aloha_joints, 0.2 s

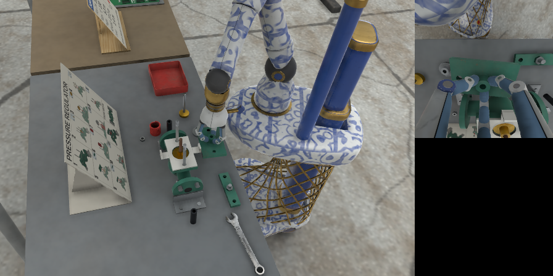R joints 8 17 67 129 -22 47 -11, 263 261 104, 0 0 -100, 10 99 0, 19, tips 0 -18 146, 13 9 146, -15 10 146. Torso joints 527. Base. Camera 221 1095 1063, 4 -65 -76, -99 -14 7
[0.138, 0.304, 1.166, 2.247, -0.386, 0.812, -0.185, 0.13, 0.000, -0.018, 0.146, 0.013, 0.009, 0.146, -0.015, 0.010, 0.146, 0.527, 0.000, 0.000, 0.000]

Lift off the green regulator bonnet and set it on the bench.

[-0.019, 0.401, 1.012, 2.295, -0.541, 0.698, -0.044, 0.03, 0.000, 0.006, 0.132, -0.012, -0.009, 0.126, 0.010, -0.006, 0.128, 0.528, 0.000, 0.000, 0.000]
